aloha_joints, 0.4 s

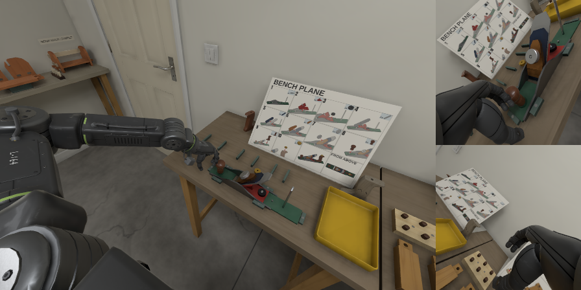R joints 133 115 -120 129 76 -46 7, 429 -398 1043, 41 9 -91, 89 19 42, 52, tips 11 7 104, 18 72 105, 3 72 105, -8 31 50, -17 32 45. L joints 103 75 -119 121 68 -39 27, 469 262 911, 0 0 -100, -88 48 0, 37, tips 13 -11 105, 20 -60 105, 5 -62 104, -8 -33 55, -17 -33 50. Torso joints 700. Base. Camera 122 39 1377, 66 35 -67, 47 -88 0
[1.799, 1.306, -2.080, 2.107, 1.191, -0.686, 0.465, 0.45, 0.013, -0.011, 0.105, 0.020, -0.060, 0.105, 0.005, -0.062, 0.104, -0.008, -0.033, 0.055, -0.017, -0.033, 0.050, 2.322, 2.016, -2.102, 2.251, 1.329, -0.810, 0.118, 0.65, 0.011, 0.007, 0.104, 0.018, 0.072, 0.105, 0.003, 0.072, 0.105, -0.008, 0.031, 0.050, -0.017, 0.032, 0.045, 0.700, 0.000, 0.000, 0.000]

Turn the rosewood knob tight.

[1.778, 1.190, -2.067, 2.038, 1.171, -0.681, 0.545, 0.56, 0.013, -0.011, 0.105, 0.019, -0.072, 0.105, 0.005, -0.067, 0.105, -0.008, -0.034, 0.055, -0.018, -0.032, 0.050, 2.322, 2.019, -2.099, 2.250, 1.333, -0.811, 0.113, 0.64, 0.011, 0.007, 0.104, 0.018, 0.072, 0.105, 0.003, 0.072, 0.105, -0.008, 0.031, 0.050, -0.016, 0.031, 0.046, 0.700, 0.000, 0.000, 0.000]
